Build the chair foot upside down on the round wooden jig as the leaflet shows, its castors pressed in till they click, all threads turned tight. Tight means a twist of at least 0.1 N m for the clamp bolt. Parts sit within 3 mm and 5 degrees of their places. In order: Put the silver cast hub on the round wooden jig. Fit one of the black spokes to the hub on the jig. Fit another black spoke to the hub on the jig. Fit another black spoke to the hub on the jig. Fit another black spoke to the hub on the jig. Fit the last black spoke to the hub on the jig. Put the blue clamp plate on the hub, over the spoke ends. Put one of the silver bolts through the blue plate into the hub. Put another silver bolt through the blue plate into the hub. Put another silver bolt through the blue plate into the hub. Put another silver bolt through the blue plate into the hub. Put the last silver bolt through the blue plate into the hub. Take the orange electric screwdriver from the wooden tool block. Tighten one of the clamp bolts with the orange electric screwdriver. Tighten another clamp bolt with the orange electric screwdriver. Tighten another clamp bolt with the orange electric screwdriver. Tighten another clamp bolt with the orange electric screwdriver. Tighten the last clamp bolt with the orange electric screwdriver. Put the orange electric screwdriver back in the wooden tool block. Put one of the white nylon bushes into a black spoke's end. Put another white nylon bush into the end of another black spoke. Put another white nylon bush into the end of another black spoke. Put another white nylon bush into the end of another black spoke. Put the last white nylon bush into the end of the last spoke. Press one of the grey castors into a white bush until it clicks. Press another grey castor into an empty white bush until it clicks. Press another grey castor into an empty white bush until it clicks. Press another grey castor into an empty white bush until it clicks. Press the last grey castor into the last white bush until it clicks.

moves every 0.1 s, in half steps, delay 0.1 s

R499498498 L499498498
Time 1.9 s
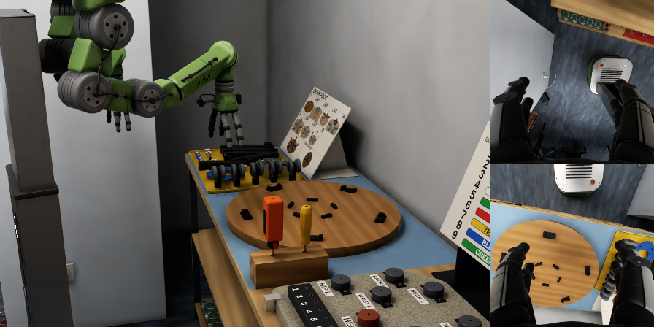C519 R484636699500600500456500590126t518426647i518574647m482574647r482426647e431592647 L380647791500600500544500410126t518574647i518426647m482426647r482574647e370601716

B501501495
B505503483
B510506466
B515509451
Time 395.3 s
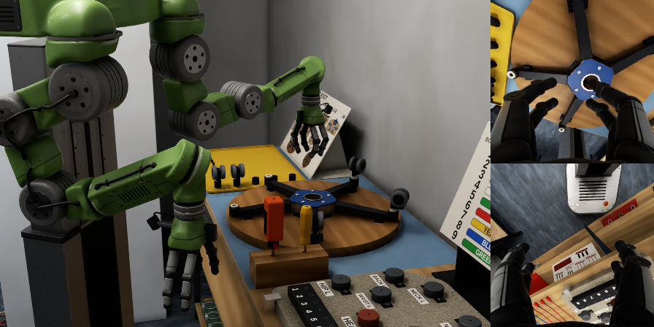C519 R476658515500600500531500595126t518426647i518574647m482574647r482426647e405618531 L547650714499600499564500423047t518531646i518468646m482469646r482531646e496596658

L409514596504442499500e469498546
L404516591506444500500e466500543
Re501498498 L401518586506444500500e466504543
L399522579504444499500
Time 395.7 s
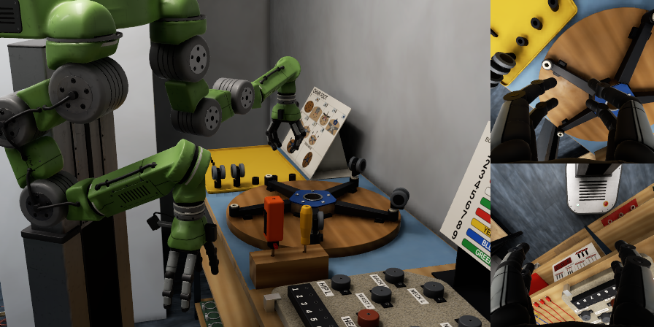C519 R476658515500600500531500595126t518426647i518574647m482574647r482426647e405618531 L529653736500600501591500458047t518531646i518468646m482469646r482531646e490595669

L395526576504446499500
L393532569504448499500
L397536560506450500500
L409540549506458502500
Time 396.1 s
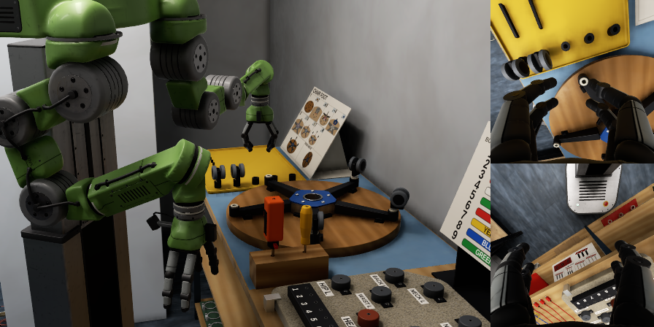C519 R476658515500600500531500595126t518426647i518574647m482574647r482426647e405618531 L507659753500600502600500497047t518531646i518468646m482469646r482531646e482595679

L427542535504466501500
L453544521504478501500
L475542510502490501500
L491526502502496501500
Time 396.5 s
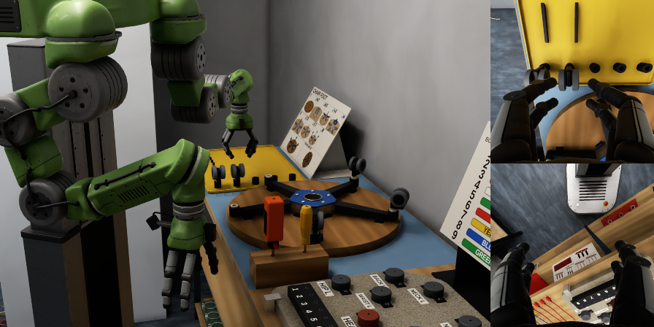C519 R476658515500600500531500595126t518426647i518574647m482574647r482426647e405618531 L491668762499600504597500523047t518531646i518468646m482469646r482531646e476596684

hold
hold
hold
hold
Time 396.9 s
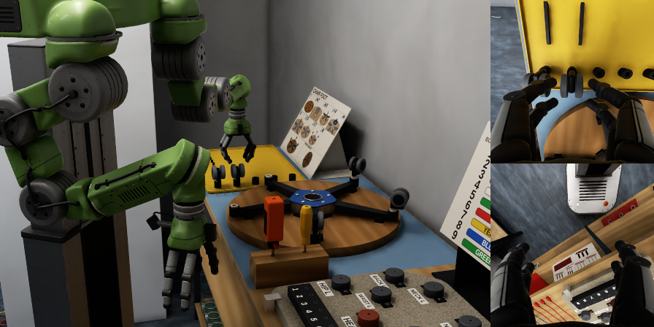C519 R476658515500600499531501595126t518426647i518574647m482574647r482426647e405618531 L490672762499600504597500525047t518531646i518468646m482469646r482531646e475597685

hold
hold
L501498496
hold
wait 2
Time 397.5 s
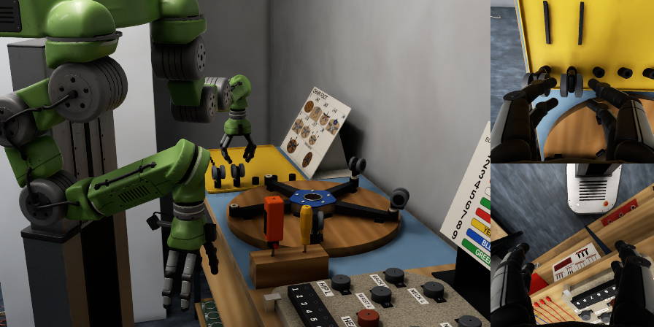C519 R476658515500600499531501595126t518426647i518574647m482574647r482426647e405618531 L490672762499600505597500525047t518531646i518468646m482469646r482531646e475598684

L501510496
L502522494501500498500
L502528494
L501528496
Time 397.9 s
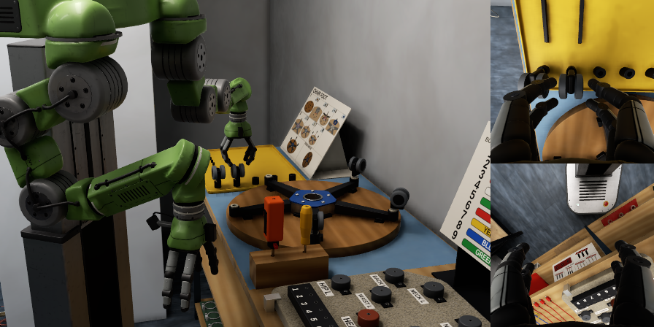C519 R476658515500600499531501595126t518426647i518574647m482574647r482426647e405618531 L491675762499600505597500525047t518531646i518468646m482469646r482531646e475599684

L501524496
L501516496
L501508498
hold
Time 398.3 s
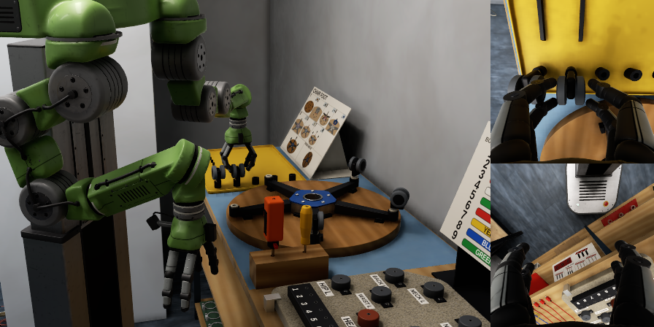C519 R476658515500600499531501595126t518426647i518574647m482574647r482426647e405618531 L491680761499600504597500525047t518531646i518468646m482469646r482531646e475600685

L499498498
hold
hold
Lt500496500i500505500m500505500r500496500
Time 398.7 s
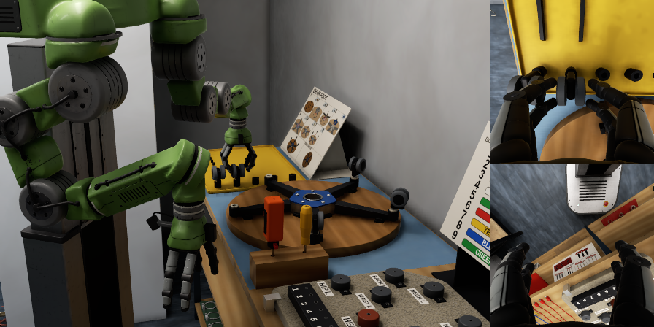C519 R476658515500600499531501595126t518426647i518574647m482574647r482426647e405618531 L491680761499600505597499525047t518531646i518468646m482469646r482531646e475601685

L501500498
Lt500496500r500496500
Lt500500501i500501500m500501500r500499500
Lt500489497i500518495m500518495r500483495
Lt500477491i500534486m500534486r500467487
Lt500471487i500541480m500541480r500460481
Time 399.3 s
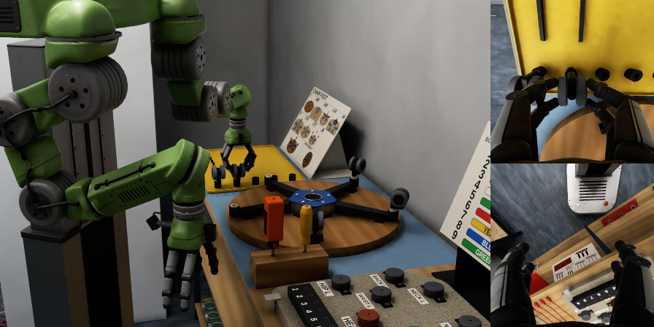C519 R476658515500600499531501595126t518426647i518574647m482574647r482426647e405618531 L491680761499600505597499525038t518527646i518473646m482473646r482527646e475601685

Lt500474489i500537483m500537483r500463483
Lt500477491i500535485m500535485r500466485
Lt500478492i500534486m500534486r500468487
Lt500479492i500533487m500533486
Li500532487m500532487r500469488
L501494498r500470488
L501480498e499502496
L501462498
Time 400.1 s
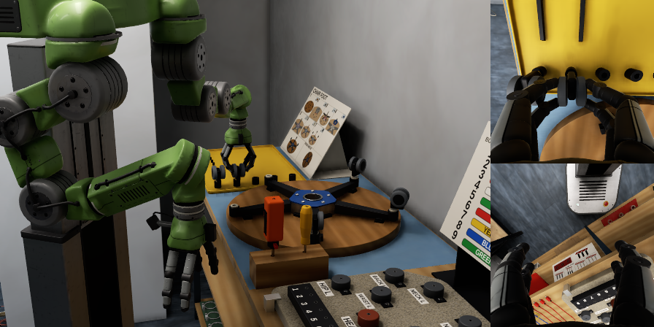C519 R476658515500600499531501595126t518426647i518574647m482574647r482426647e405618531 L491680761499600505597500525037t518526646i518473646m482474646r482526646e475600685

L501444496502506501500
L503438495500516500500
L508450494500532500500
L515466491500546500500
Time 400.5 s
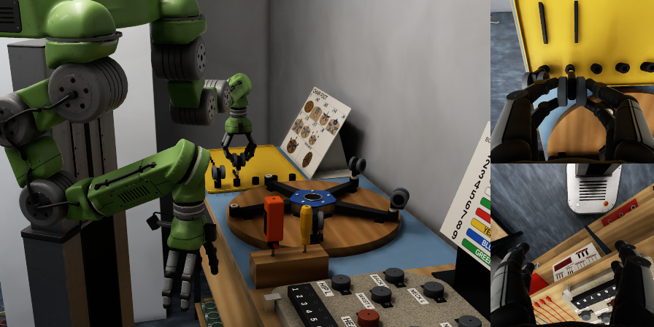C519 R476658515500600499531501595126t518426647i518574647m482574647r482426647e405618531 L492668761500600506599499512037t518526646i518473646m482474646r482526646e475598682

L517478490499560502500
L521480489499570502500
L522482487500576500500
L522484485500578500500e506512493
